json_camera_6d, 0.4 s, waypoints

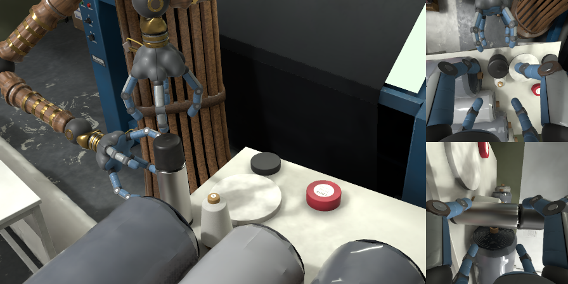R -176 78 1449, 81 39 -43, -38 -21 -90, 149, tips 0 -85 179, 85 0 179, 0 84 179, -84 0 179. L -119 -74 1279, 5 83 55, -4 -55 83, 110, tips 0 65 179, 64 0 179, 0 -64 179, -65 0 179. Camera 1011, -8 -83 -55
{"right": {"position": [-0.176, 0.078, 1.449], "rotation": [0.443, -0.896, 0.028, -0.379, -0.215, -0.900], "gripper": 0.149, "thumb": [0.000, -0.085, 0.179], "index": [0.085, 0.000, 0.179], "middle": [0.000, 0.084, 0.179], "ring": [-0.084, 0.000, 0.179]}, "left": {"position": [-0.119, -0.074, 1.279], "rotation": [-0.998, 0.068, -0.003, -0.040, -0.550, 0.834], "gripper": 0.110, "thumb": [0.000, 0.065, 0.179], "index": [0.064, 0.000, 0.179], "middle": [0.000, -0.064, 0.179], "ring": [-0.065, 0.000, 0.179]}}

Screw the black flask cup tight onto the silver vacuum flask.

{"right": {"position": [-0.180, 0.075, 1.450], "rotation": [0.441, -0.897, 0.028, -0.379, -0.215, -0.900], "gripper": 0.150, "thumb": [0.000, -0.086, 0.179], "index": [0.084, 0.000, 0.178], "middle": [0.000, 0.085, 0.179], "ring": [-0.085, 0.000, 0.178]}, "left": {"position": [-0.119, -0.074, 1.279], "rotation": [-0.998, 0.068, -0.003, -0.039, -0.550, 0.834], "gripper": 0.111, "thumb": [0.000, 0.066, 0.179], "index": [0.064, -0.001, 0.178], "middle": [0.000, -0.065, 0.179], "ring": [-0.065, 0.000, 0.179]}}
